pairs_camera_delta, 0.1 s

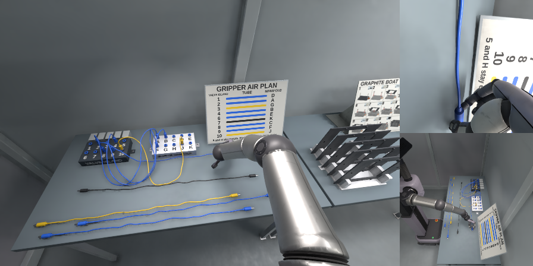R 184 91 842, 70 41 59, -17 -71 69, 11, tips 13 23 104, 13 56 105, 5 36 62, -8 34 55. Base. Camera 678, 0 -70 -72

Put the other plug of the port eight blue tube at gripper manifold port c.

position x=+1 y=+1 z=+1 rotation rx=+0.1 ry=+0.1 rz=-0.1 grip=-1 thumb thumb_x=+0 thumb_y=+1 thumb_z=+0 index index_x=+0 index_y=-1 index_z=+0 middle middle_x=+0 middle_y=+0 middle_z=+0 ring ring_x=+0 ring_y=+0 ring_z=+0 | base forward=+0 left=+0 turn_left=+0.0
